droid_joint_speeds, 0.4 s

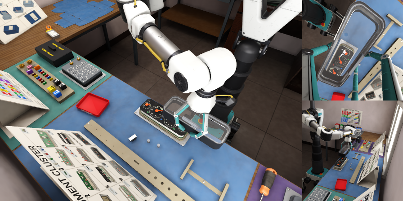R joints 77 28 -87 97 -103 88 -112, 467 -17 121, 0 0 -100, 100 1 0, 77, tips 0 -72 198, 15 26 196, -19 26 197. Torso joints 396. Base. Camera 811 62 684, -49 -38 -79, -62 78 0

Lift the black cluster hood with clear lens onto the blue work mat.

[-0.06, -0.56, -0.05, -0.44, -0.08, -0.04, 0.13, 0.65, 0.000, 0.000, 0.000, 0.003, -0.004, 0.000, -0.002, -0.001, 0.000, 0.000, 0.000, 0.000, 0.000]
